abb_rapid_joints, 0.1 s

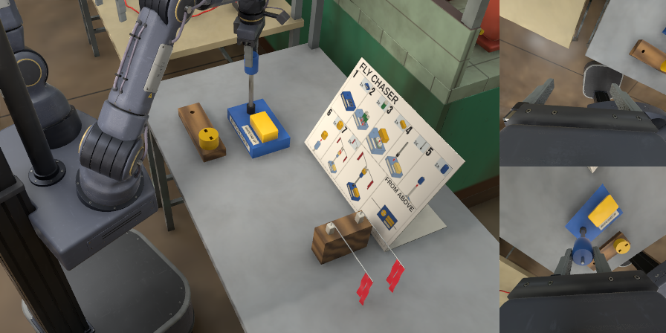R joints -29 45 -25 68 -3 73 71, 564 -115 238, 1 0 -100, -87 -50 -1, 39. L joints -6 4 -6 104 -21 73 7, 380 280 292, 0 0 -100, 0 -100 0, 110. Torso joints 498. Base. Camera -290 -985 1109, 48 49 -73, 72 -69 1
T_ROB_R: MoveAbsJ [-28.9,45.2,-24.5,68.3,-2.8,72.6,71.5], vmax, fine, tool0;
T_ROB_R: g_MoveTo 38.6;
T_ROB_L: MoveAbsJ [-6.4,4.1,-6.0,104.0,-20.6,73.2,6.7], vmax, fine, tool0;
T_ROB_L: g_MoveTo 110.0;
Set_torso [497.8];
Set_base [0.0,0.0,0.0];

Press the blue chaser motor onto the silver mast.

T_ROB_R: MoveAbsJ [-28.4,46.2,-24.4,70.0,-2.7,69.9,71.4], vmax, fine, tool0;
T_ROB_R: g_MoveTo 28.6;
T_ROB_L: MoveAbsJ [-6.5,4.2,-5.9,103.6,-20.5,73.6,6.7], vmax, fine, tool0;
Set_torso [495.9];
Set_base [0.1,0.1,0.0];
